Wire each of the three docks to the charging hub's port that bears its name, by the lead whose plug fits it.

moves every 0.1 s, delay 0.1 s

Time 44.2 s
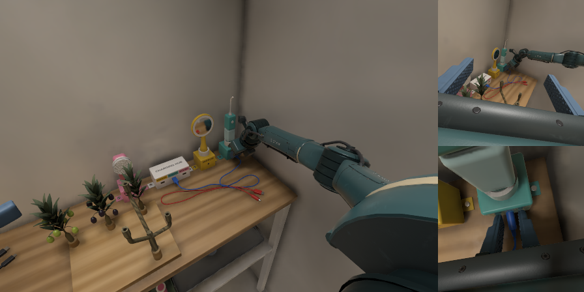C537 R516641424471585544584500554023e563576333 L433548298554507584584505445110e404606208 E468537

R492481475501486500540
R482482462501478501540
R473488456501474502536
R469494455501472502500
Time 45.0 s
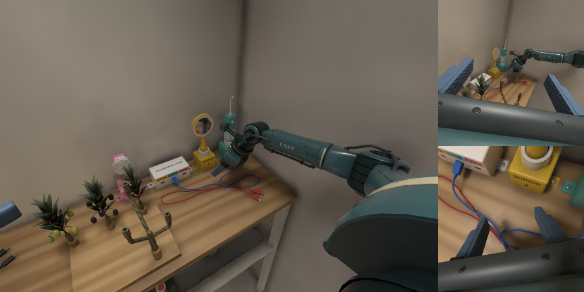C537 R497632393447582521535499594070e578575328 L433548298554507584584505445110e404606208 E468537

R465500456500473505500
R465500457500473505500
R466500457500473505500
R465499456499473506500
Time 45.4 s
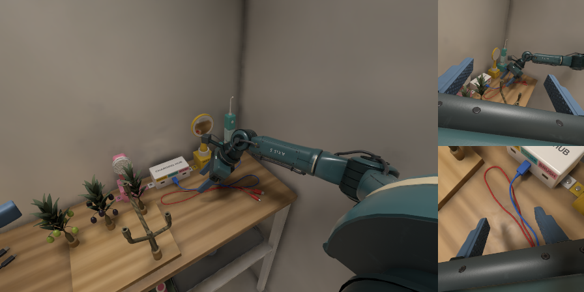C537 R483632375438579498497500600070e575579328 L433548298554507584584505445110e404606208 E468537

R467500456498473506500
R468501455498474506500
R473504459498476506500
R479508464498479505500
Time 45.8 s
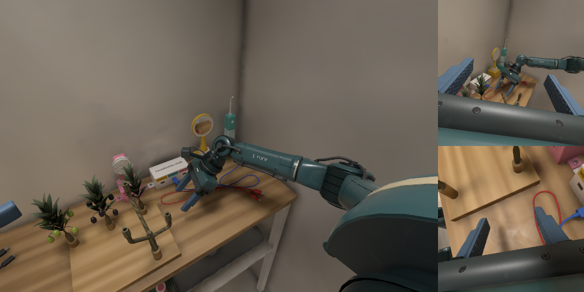C537 R469632356437573472459500591070e566583328 L433548298554507584584505445110e404606208 E468537

R487513476498487503500
R493516487499494501500
R498512495
hold
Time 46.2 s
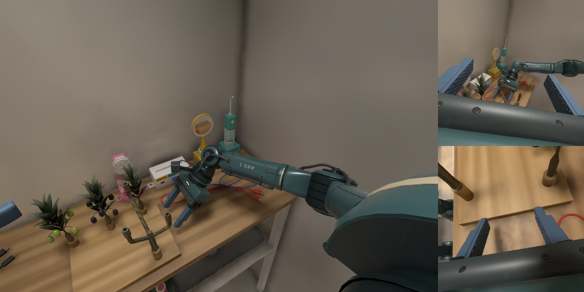C537 R464637347440570460445500583070e559587327 L433548298554507584584505445110e404606208 E468537

hold
hold
hold
R500507500499501501500
R499513499499502501500
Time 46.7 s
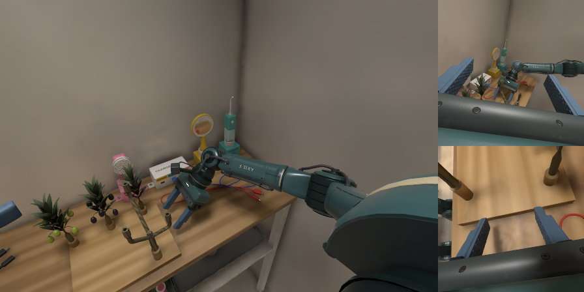C537 R464638347440570461445500583070e559588327 L433548298554507584584505445110e404606208 E468537

R499514499
R498510499
R494506496
R489502493
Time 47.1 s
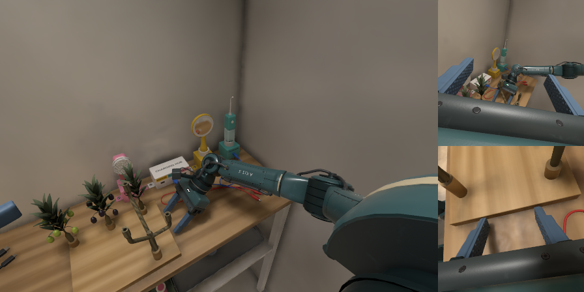C537 R463643347439569461446500584070e558590326 L433548298554507584584505445110e404606208 E468537

R486500491
R484500490
R481500487
R478500484
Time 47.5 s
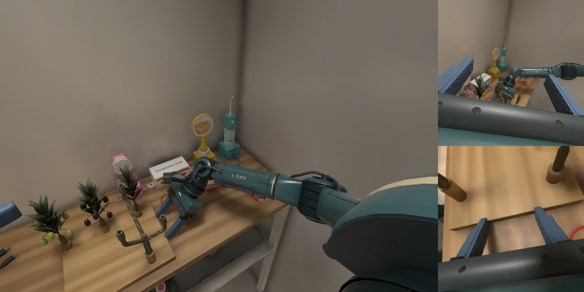C537 R457643343439569461446500584070e555591326 L433548298554507584584505445110e404606208 E468537

R476500483
R475500483
R475500483
R476500483
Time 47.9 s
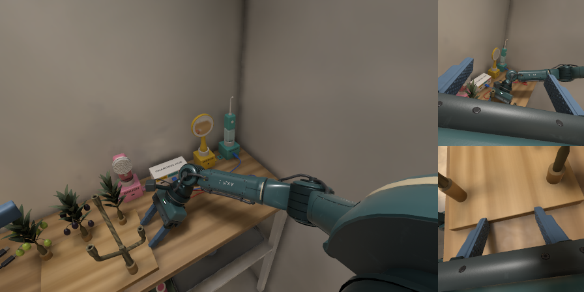C537 R447643336439569461446500584070e549592325 L433548298554507584584505445110e404606208 E468537

R478501485
R481501487
R486501491
R491501494
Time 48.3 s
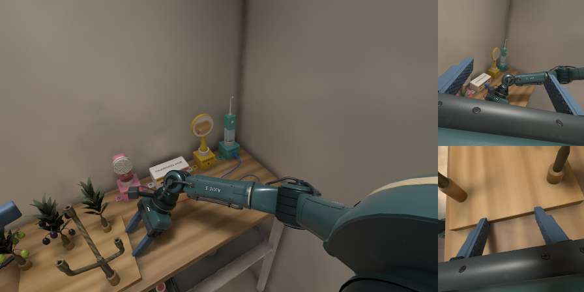C537 R438643330439569461446500584070e542593324 L433548298554507584584505445110e404606208 E468537

R497499498
R501497500
R503492502
R503488502
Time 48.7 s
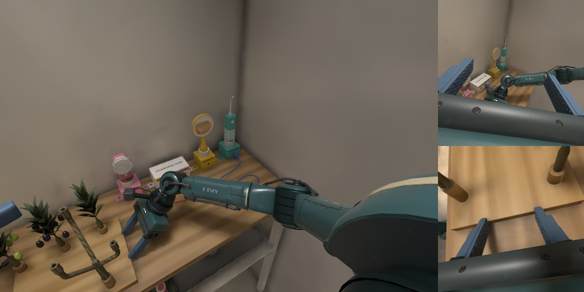C537 R437642329439569461446500584070e541593324 L433548298554507584584505445110e404606208 E468537

R501490501
hold
hold
hold
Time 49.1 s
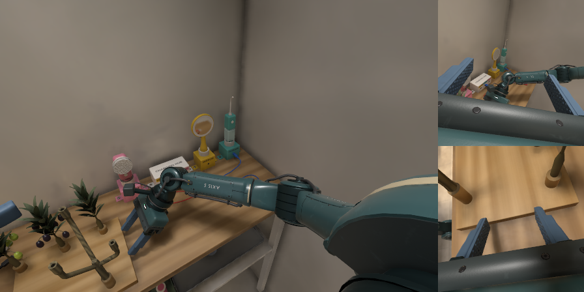C537 R438639330439569461446500584070e542592325 L433548298554507584584505445110e404606208 E468537

R505493503500504499472
R509487507501508498500
R513485512502517498500
R515487515501525497500
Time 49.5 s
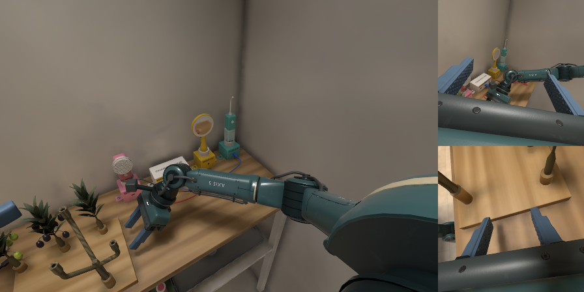C537 R440636332437570467453500588055e546591326 L433548298554507584584505445110e404606208 E468537

R518490518501529496500
R519492519501529496500e526499497
R520495519500529496500
R521496521500530495500
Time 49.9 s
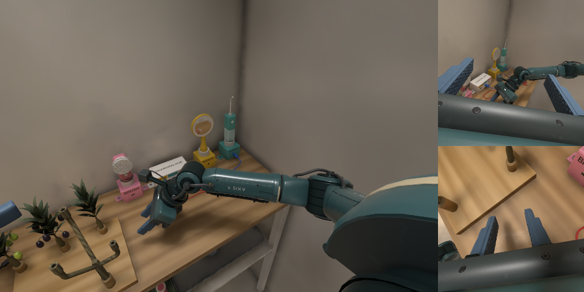C537 R448631339433574495493500600042e558589326 L433548298554507584584505445110e404606208 E468537

R522497522500530495500
R522498521499530496500
R523499522498530496500
R523500521498530496500
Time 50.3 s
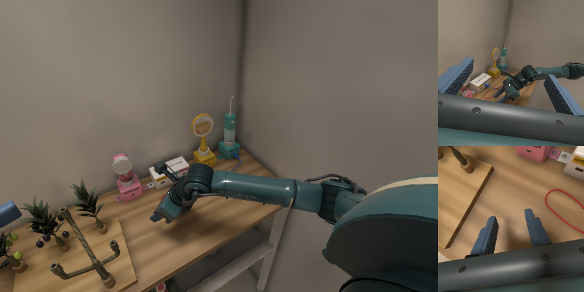C537 R457630348441578522535500594042e564591324 L433548298554507584584505445110e404606208 E468537

R523500521498530496500
R523500521498530497500
R523501520498530497500
R524501520498530497500
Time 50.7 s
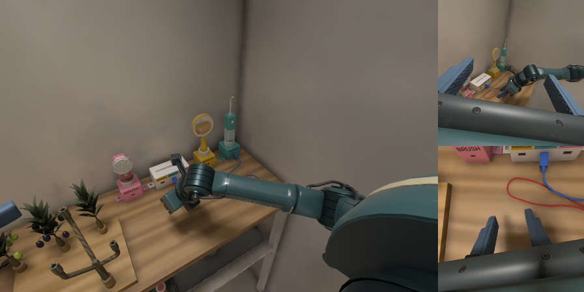C537 R467630357459582541572500570042e564593321 L433548298554507584584505445110e404606208 E468537

R524501519498530498500
R524502519498530499500e493500502
R524503518498530499500e495490510
R525502518498530499500e496482516
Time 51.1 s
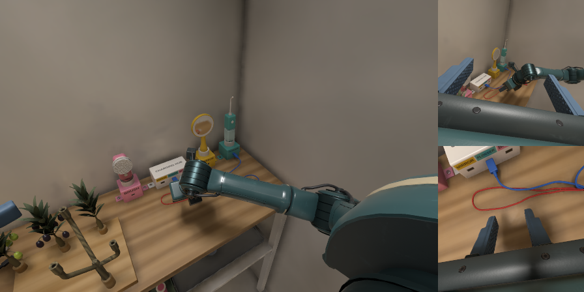C537 R477631365482584551594500533042e561595320 L433548298554507584584505445110e404606208 E468537

R526502517498530499500e497480517
R526502516498530500500e496480517
R526502516498530500500e496479516
R525502515499530500500e495479515
